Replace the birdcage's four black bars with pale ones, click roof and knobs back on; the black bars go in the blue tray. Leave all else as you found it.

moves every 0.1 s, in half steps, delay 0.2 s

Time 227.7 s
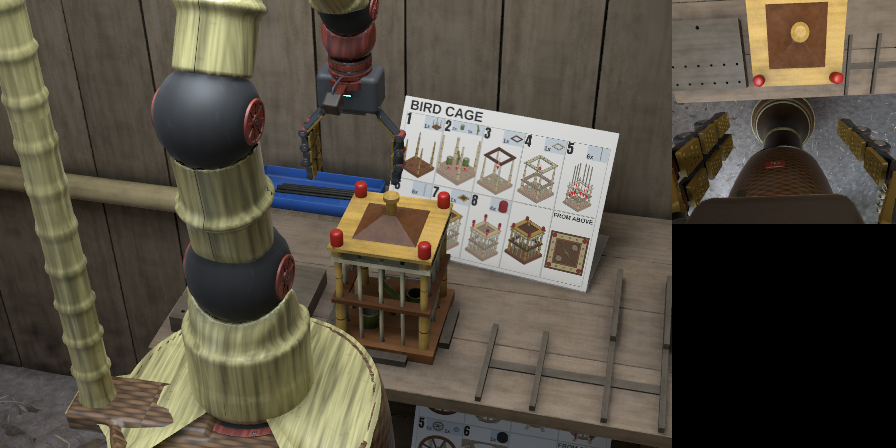C535 R503719592500600500596500472122e475585515

hold
hold
hold
hold
hold
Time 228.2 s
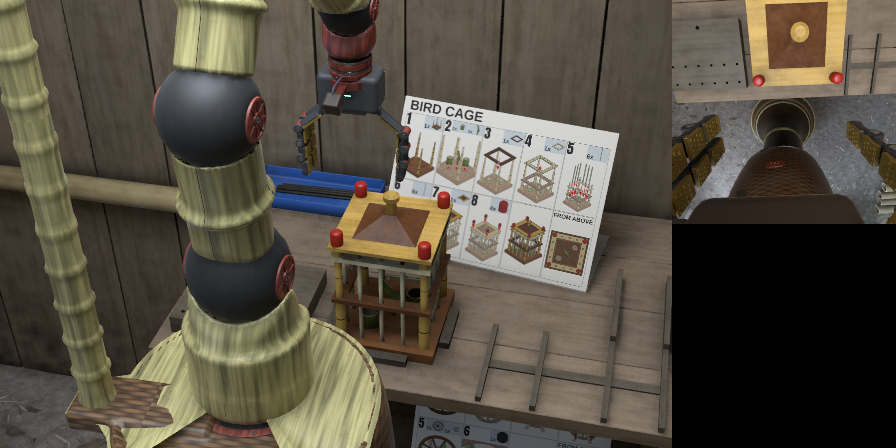C535 R503719592500600500596500472132e475584515

hold
hold
hold
hold
hold
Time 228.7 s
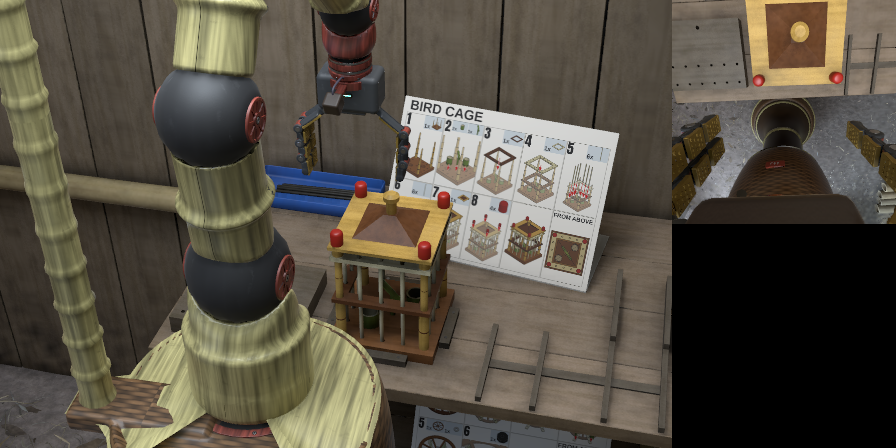C535 R503719592500600500596500472132e475584515

hold
hold
hold
hold
hold
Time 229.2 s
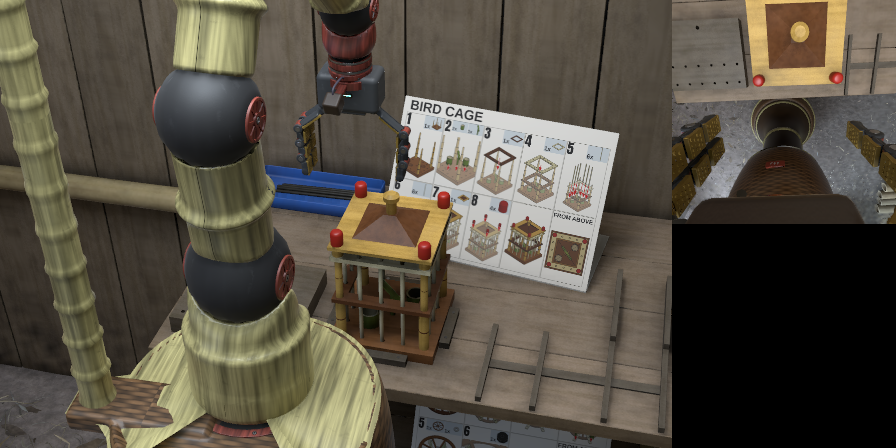C535 R503719592500600500596500472132e475584515

done
